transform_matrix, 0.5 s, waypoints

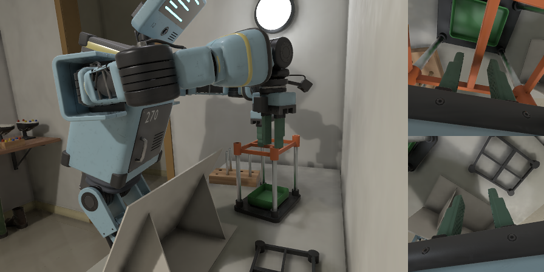R 520 -230 1031, 0 1 -100, 59 -81 -1, 36. L 488 62 962, -1 -1 -100, -41 -91 1, 36. Base. Camera 517 -867 1176, -26 95 -19, 97 25 -6
right matrix: 0.808 0.589 -0.002 0.520 0.589 -0.808 0.006 -0.230 0.002 -0.006 -1.000 1.031; gripper: 0.036
left matrix: 0.912 -0.411 -0.011 0.488 -0.411 -0.912 -0.006 0.062 -0.007 0.010 -1.000 0.962; gripper: 0.036
base: 0.000 0.000 0.000

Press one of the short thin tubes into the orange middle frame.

left matrix: 0.912 -0.411 -0.012 0.487 -0.411 -0.912 -0.006 0.060 -0.008 0.010 -1.000 0.994
